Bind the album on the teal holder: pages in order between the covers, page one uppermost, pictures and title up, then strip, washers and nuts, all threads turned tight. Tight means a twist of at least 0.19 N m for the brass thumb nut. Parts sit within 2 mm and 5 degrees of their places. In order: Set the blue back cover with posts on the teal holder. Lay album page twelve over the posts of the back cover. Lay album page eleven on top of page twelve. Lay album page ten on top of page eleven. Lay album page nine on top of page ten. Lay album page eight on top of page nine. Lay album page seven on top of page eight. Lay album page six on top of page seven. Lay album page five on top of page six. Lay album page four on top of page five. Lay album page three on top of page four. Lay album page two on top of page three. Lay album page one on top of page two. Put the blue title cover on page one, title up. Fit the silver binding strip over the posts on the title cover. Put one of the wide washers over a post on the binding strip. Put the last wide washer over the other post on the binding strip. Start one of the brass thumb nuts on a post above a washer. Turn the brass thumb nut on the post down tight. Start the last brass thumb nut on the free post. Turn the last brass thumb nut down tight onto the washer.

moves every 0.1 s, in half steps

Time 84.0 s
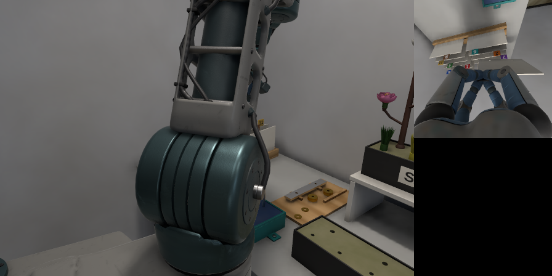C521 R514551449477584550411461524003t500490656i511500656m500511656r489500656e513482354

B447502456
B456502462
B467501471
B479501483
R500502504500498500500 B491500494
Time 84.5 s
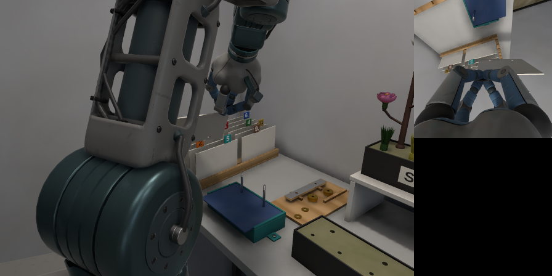C521 R512551434483584552414461534003t500490656i511500656m500511656r489500656e498482337

R500502504 B492500505
Rt500519488i470500477m499469477 B483500516
R494496499 B469500528
B457499539
R496498500 B448498547
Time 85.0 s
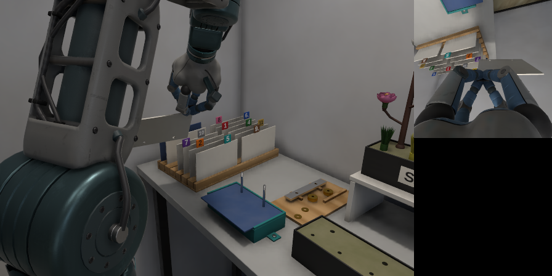C521 R484551437477584550411461525003t500490656i511500656m500511656r489500656e483482338

B442497552
R496498498 B439497553
B440497551
B443497548
B450498543
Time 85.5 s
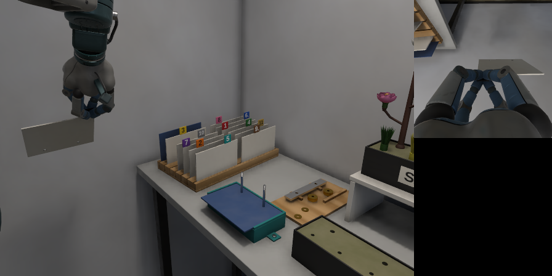C521 R425551432468584545408461508003t500490656i511500656m500511656r489500656e442482336

B459498534
B471499524
R506502501 B484499513
hold
hold
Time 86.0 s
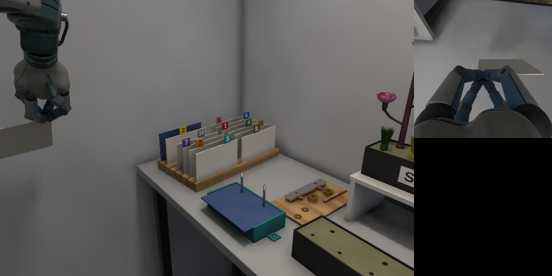C521 R406551429466584543408461502003t500490656i511500656m500511656r489500656e426482332

hold
hold
hold
hold
Rm499468476
hold
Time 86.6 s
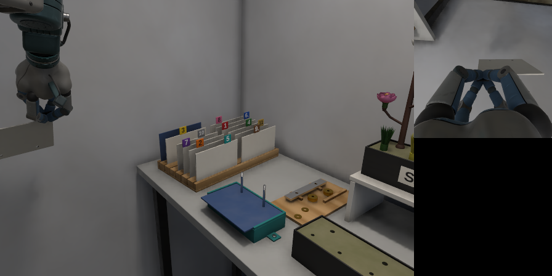C521 R406551429466584543408461502003t500490656i511500656m500511656r489500656e426482332

hold
R548510483510520499500 B500500500
R594520465519540499500
R620522451522548498500
R618524455522550496500
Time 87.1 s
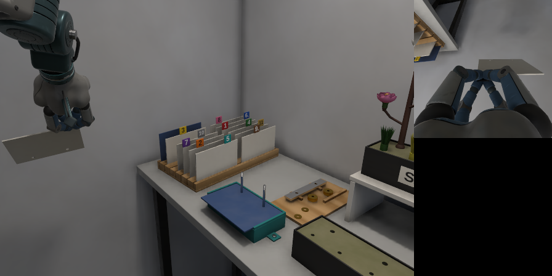C521 R426555422481577561411461522002t500490656i510500656m500511656r489500656e429478319

R613528459521550495500
R614526457521550495500i469500477m499469477r530500478
R614524457522548496500
R613526459522548496500
R613526459522550498500
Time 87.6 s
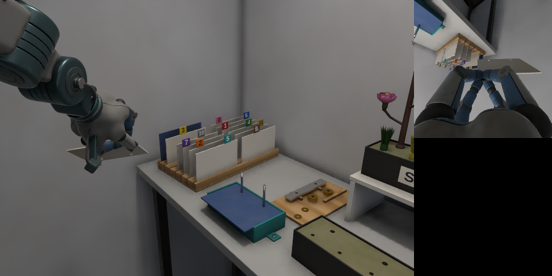C521 R457562411515563576426455551002t500490656i510500656m500511656r489500656e431476307

R612526461522550498500
R611526462520550497500
R613524463521550495500
R613524463522550496500
R613526463522550496500
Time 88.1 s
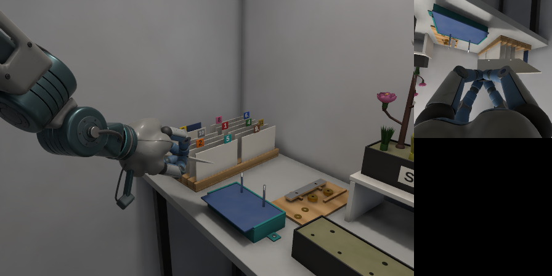C521 R489568400551547572453445569002t500490656i510500656m500511656r489500656e434478315

R613526463522550496500
R609528466522548496500
R596532470521542495500
R577536476520536493500
R543538484516522491500
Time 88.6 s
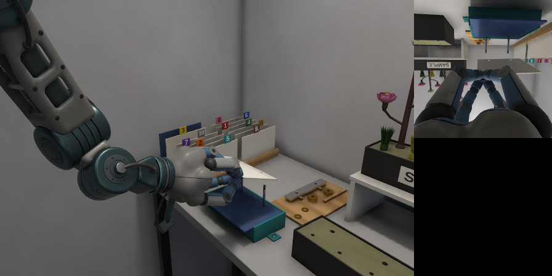C521 R514576391576532556476433570002t500490656i510500656m500511656r489500656e442489337

R515538494511510488500
R501530498507504490500
R497522501506502494500
hold
hold
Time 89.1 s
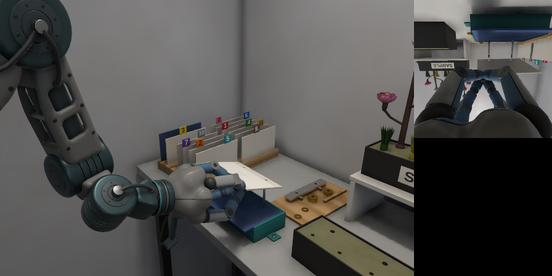C521 R515581391579524556474431567002t500490656i510500656m500511656r489500656e444501352

Rt500518489i469500476m499469476
R500500500m499469476
Rm499469477
hold
hold
R501502498500498500500m499469477
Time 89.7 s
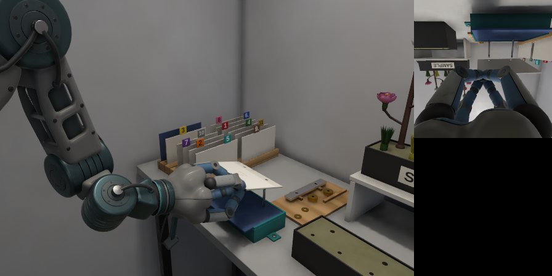C521 R515581391579524556474431567002t500490656i510500656m500511656r489500656e444501352

R501504494499496502500
R501506489501494503500m499469477
R500506491501494503500m499469477
R500508496m499469477
R500510500m499469477
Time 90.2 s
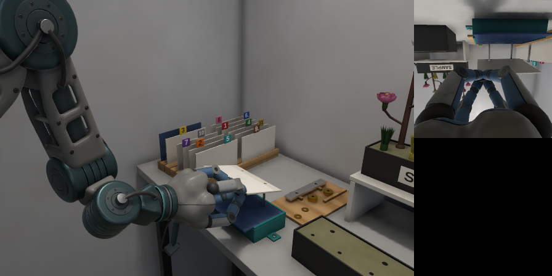C521 R515583389577525559472431566002t500490656i510500656m500511656r489500656e447501349

R499508502m499469477
R499508502m499469477
R500510500m499469477
R501510498m499469477
R501510498m499469477
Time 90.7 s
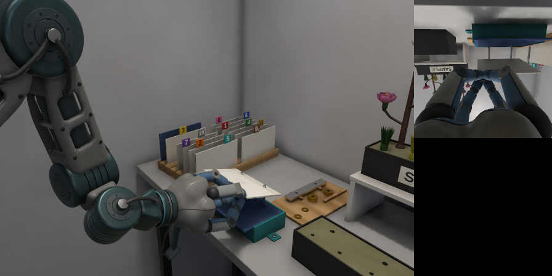C521 R515586389577525559472431566002t500490656i510500656m500511656r489500656e448503351

R500508500m499469477
R499508502m499469477
R500506500m499469477
R501508498m499469477
R501508498m499469477
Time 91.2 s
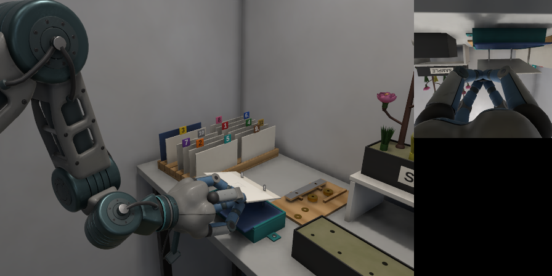C521 R515588389577526559472431566002t500490656i510500656m500511656r489500656e449505353

R500506500m499469477
Rm499469477
R500500500m499469477
Rm499469477r530499479
Rm499469477
Rt500516490i471499478m499472479r527499481
R500512500t500508496i486500492m499486492r513500493
R500528500t500499500i501500500m500501500r499500500
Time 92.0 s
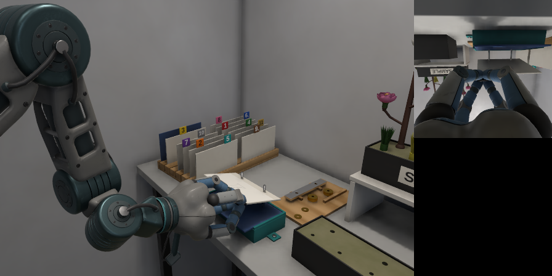C521 R515589389577525559472431566003t500489656i511500656m500511656r489500656e449507354

R500538500t500497500i503500500m500503500r497500500
R501540498t500496500i504500500m500504500r496500500
R501528498t500492500i508500500m500508500r492500500
R500512500t500491501i509500501m500509501r491500501
R494502494m500506501r492500501
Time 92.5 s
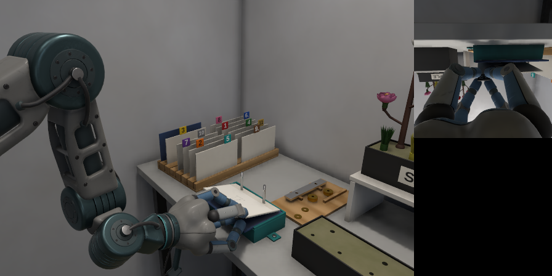C521 R515597389577525559472431566019t500481657i519500657m500519657r481500657e451515357

R482498488t500498501i503500501r497500501
R471498482
R464498478500498500500i499500500r501500500
R466496486496494500500
R477492501491490500500
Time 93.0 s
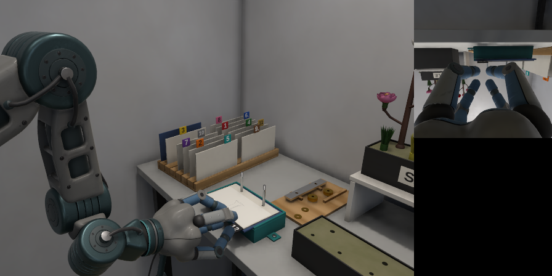C521 R507597385576526560471431567024t500478658i522500658m500521657r478500657e449514357

R483488511488486501500
R484488512487484502500
R484488509487484502500
R484488509490486501500
R485486510490486501500
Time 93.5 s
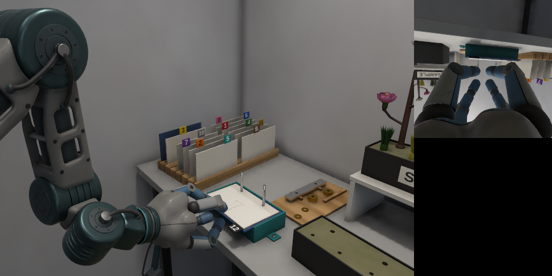C521 R503594388567534566463438569024t500478658i522500658m500522657r478500657e447507354

R483486511488484501500
R477488508486482501500
R472488514485482503500
R472488519486482504500
R476486519487480502500
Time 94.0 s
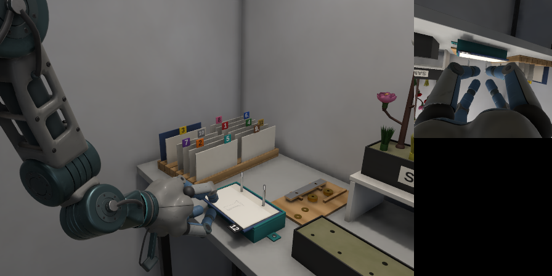C521 R498590391557543570454446571024t500479658i522500658m500522657r478500657e446495333

R477486517485478503500
R464476528475468505500
R449464540466456504500
R440454547460446506500
R440454552458444507500
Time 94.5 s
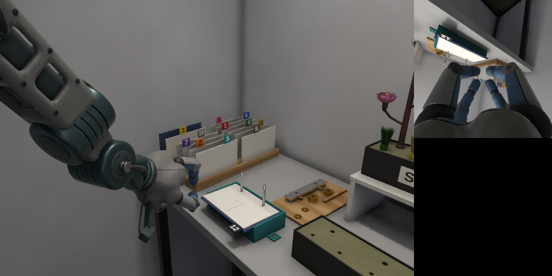C521 R487584399533562571434462564024t500479658i522500658m500522657r478500657e446486314

R440454552458444507500
R440454552459446505500
R441456550459446505500
R442456553457446504500
R441458555457446504500
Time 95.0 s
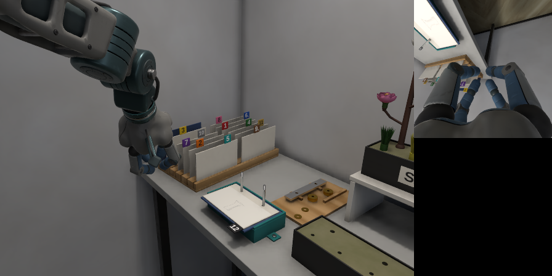C521 R470573412499587549409479536024t500479658i522500658m500522657r478500657e445486320

R442460553459448505500
R452468542466458504500
R465478531476470503500
R482488517486482501500
R493498508
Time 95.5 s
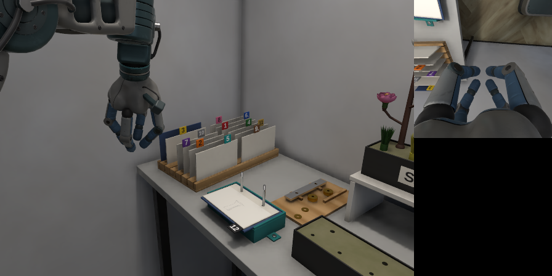C521 R459565420484597521402482509024t500479658i522500658m500522657r478500657e446495341

hold
R500500500
hold
B506500503
B518500508
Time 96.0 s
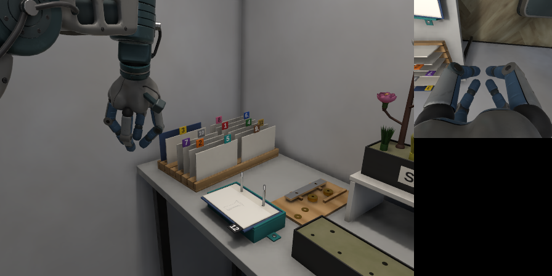C521 R459565421484597520402482508024t500479658i522500658m500522657r478500657e447496343

B531500515
B542501520
R499500502 B551501525
B557501526
B560502527
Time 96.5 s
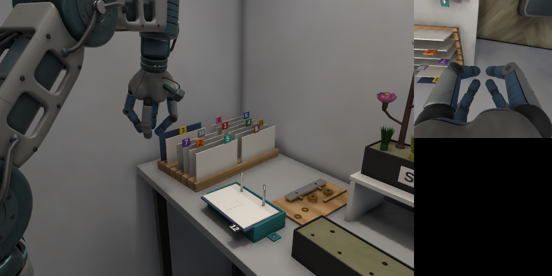C521 R466565442483597519402482501024t500479658i522500658m500522657r478500657e460496363

B560502527
R497500501 B556501524
B549501520
B540501518
R498498499 B528501513
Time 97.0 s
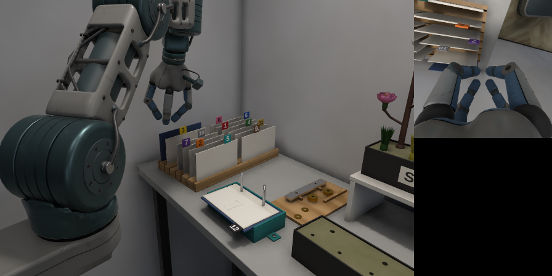C521 R472565468481597517402482492024t500479658i522500658m500522657r478500657e473496388

B515500505
R500498496 B508500499
B512500494
B524500488
B537500483
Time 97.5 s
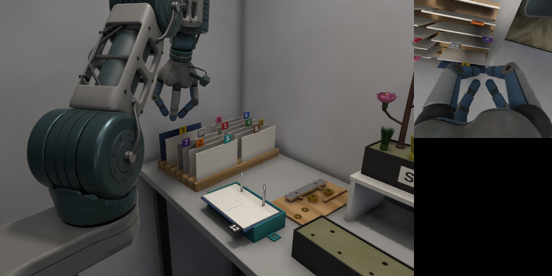C521 R478565474481597517402482492024t500479658i522500658m500522657r478500657e480496395

B548499478
R504500500 B555499475
B559499475
B561499475
B559499475
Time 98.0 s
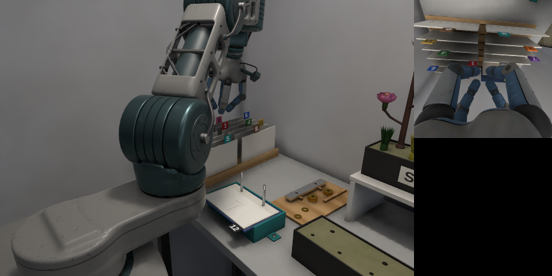C521 R516565489483597519402482501024t500479658i522500658m500522657r478500657e510496410

B554499477
B546499480
B536499485
R496498500 B524500491
B512500497
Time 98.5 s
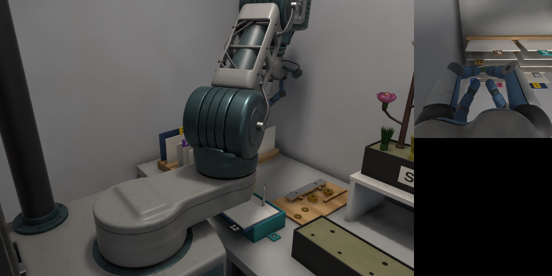C521 R545565499484597520402482508024t500479658i522500658m500522657r478500657e533496420

hold
hold
hold
hold
B500500500
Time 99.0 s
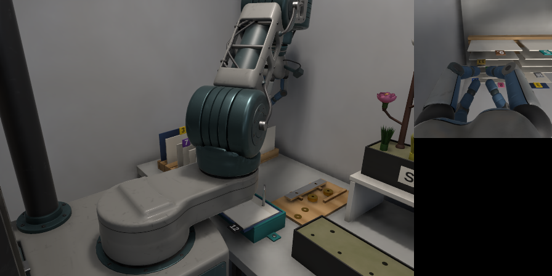C521 R545565499484597520402482508024t500479658i522500658m500522657r478500657e534496421

hold
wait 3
R499532511486500488500t500502499i497500499m500498499r502500499
R497562519472500476500t500506497i490500496m500491496r509500496
R491572520470498475500t500503499i495500498m500496498r505500498
R493562512478498481500t500507497i489500495m500489495r511500495
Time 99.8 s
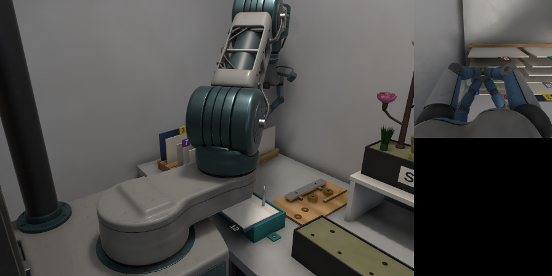C521 R545575502495600505401495509015t500483656i515500655m500516655r484500655e528502429

R498544504488500489500t500510495i484500491m500484492r516500492
R497530501t500496502i505500503m500505503r495500503
R498518499t500493504i509500505
Rt500492505i511500506m500511506r490500506
Rt500498501i507500503m500506503r494500503
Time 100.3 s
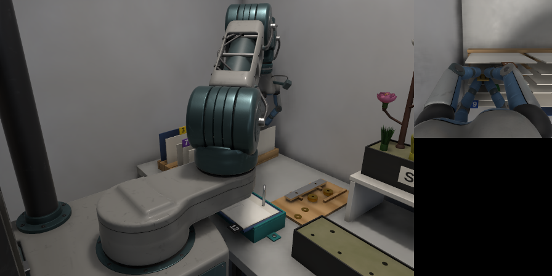C521 R545583502500600500400500509020t500480658i518500657m500519657r481500657e525506433

Ri502500501m500501501r499500501
Ri499500499r501500499
hold
Rt500505500i493500499m500494499r507500499
Ri494500500r505500500
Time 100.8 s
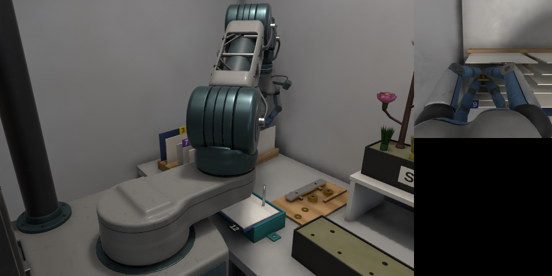C521 R545583502500600500400500509019t500481658i519500657m500519658r481500657e525506433

Rt500505500m500494500r505500500
Rt500505500i495500500m500495500r505500500
Rt500505500i494500500m500495500r505500500
Rt500501499i498500499m500498499r502500499
Rt500509494i486500491m500485491r514500491
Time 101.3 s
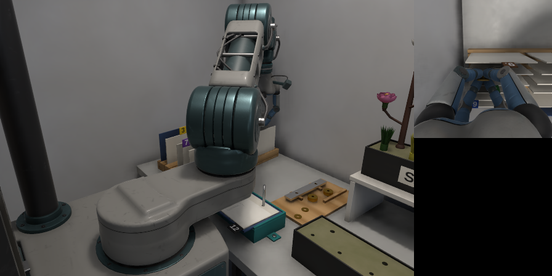C521 R545582502500600500400500509008t500487658i513500659m500514658r486500658e525506433

Rt500517489i474500482m500473482r526500482
Rt500522485i467500475m500467475r533500475
Rr531500477
Rt500520487i469500477m500469477
hold
R500498500
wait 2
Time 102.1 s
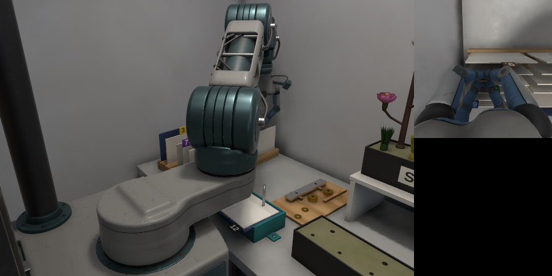C521 R545582502500600500400500509003t500489656i511500656m500511656r489500656e525506433

hold
R500488500
R500470500
R505456496506500506500
R515452485516500513500
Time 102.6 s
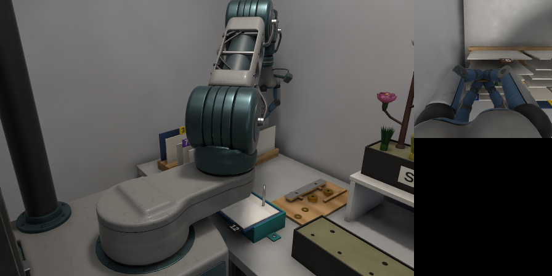C521 R545576502498600503400498509003t500489656i511500656m500511656r489500656e526504432

R526448473525500520500
R528442465532500529500
R527434462537500533500
R531424460538500534500
R527426462535500532500
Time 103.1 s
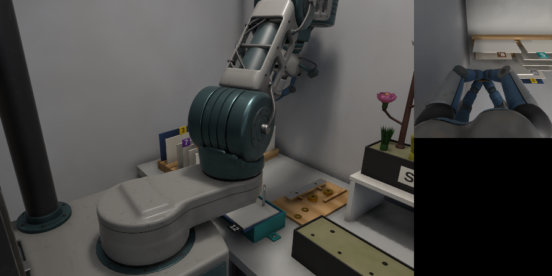C521 R553558494475591533404472505003t500489656i511500656m500511656r489500656e540495414

R521440470527500526500
R510464481516498517500
R503486490506498510500
R499498497
hold
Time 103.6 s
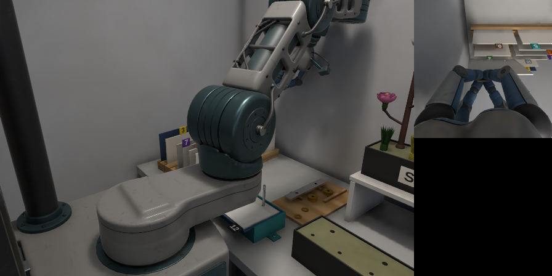C521 R554551491466584542408462501003t500489656i511500656m500511656r489500656e546496410

hold
B497500497
Rt500519488 B488500490
B475500479
R500496496 B462501469
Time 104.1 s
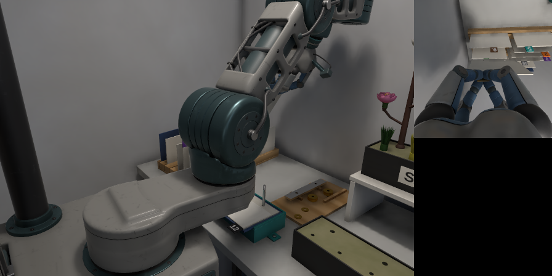C521 R554551483467584543408462504003t500489656i511500656m500511656r489500656e544496404

B452502460
R502498496 B445502455
B441503453
B439503452
B441503454
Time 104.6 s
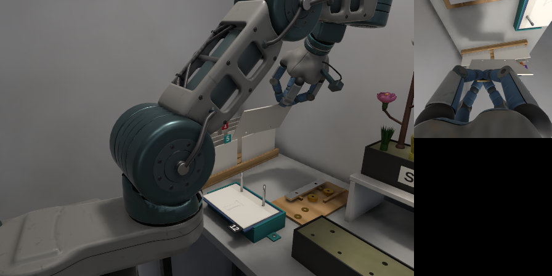C521 R551551447475584548410462521003t500489656i511500656m500511656r489500656e527496373

B446502458
B453502464
B463501471
R500502500 B475501481
R501504503500500500500 B488500491
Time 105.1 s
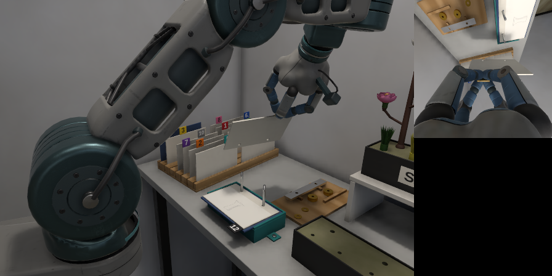C521 R544551425481584551413462531003t500489656i511500656m500511656r489500656e511496352

R500502504 B493500502
B486500512
B473500523
B461499534
R495498502 B451498543
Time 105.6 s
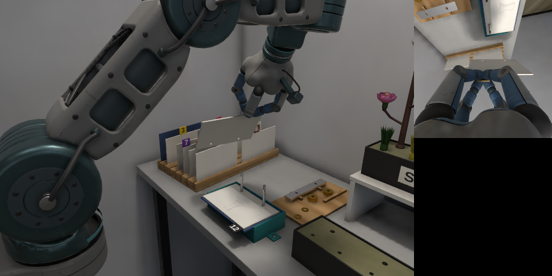C521 R522551431477584549411461524003t500489656i511500656m500511656r489500656e497496354

B444498547
B440497549
B439497551
B441497549
B446498543
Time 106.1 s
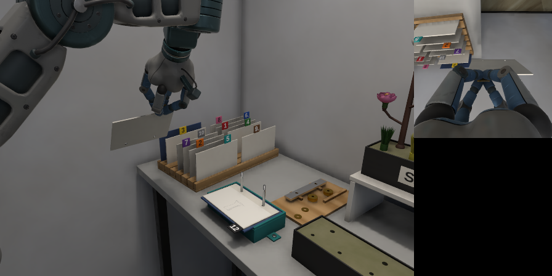C521 R468551438468584544408462507003t500489656i511500656m500511656r489500656e458495357

B453498537
B463499529
B475499520
R504502500 B488500509
R507502499
